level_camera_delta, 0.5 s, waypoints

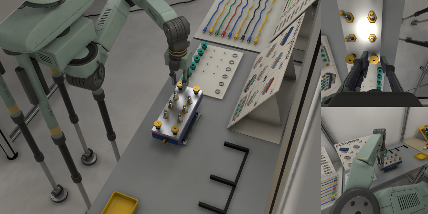R -9 1061 1042, 0 100 0, -91 0 41, 32. Base. Camera 2029, -6 75 66, 100 8 0

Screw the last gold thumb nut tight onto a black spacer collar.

R500500500500500500477 B500500500
